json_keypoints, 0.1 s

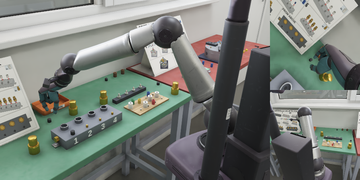R 501 466 73, 0 -1 -100, 85 53 -1, 14, tips 15 26 124, 15 67 126, 6 44 74, -10 40 66, -22 39 59. Base. Camera -491 683 644, 77 -47 -44, -51 -86 2
{"arm": {"points": [501.3, 466.8, 192.7, 486.7, 456.5, 72.9, 515.4, 474.6, 72.6], "thumb": [15.0, 26.3, 124.5], "index": [14.8, 67.0, 125.6], "middle": [6.4, 43.6, 74.0], "ring": [-10.1, 40.3, 65.6], "little": [-21.6, 39.2, 59.4]}, "base": [0.0, 0.0, 0.000]}

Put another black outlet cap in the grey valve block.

{"arm": {"points": [527.0, 471.7, 174.7, 512.3, 461.9, 54.8, 540.1, 481.3, 54.6], "thumb": [15.0, 25.7, 124.4], "index": [14.8, 66.9, 125.6], "middle": [6.3, 43.8, 73.8], "ring": [-10.3, 40.3, 65.3], "little": [-20.7, 39.3, 59.2]}, "base": [0.0, 0.1, 0.000]}
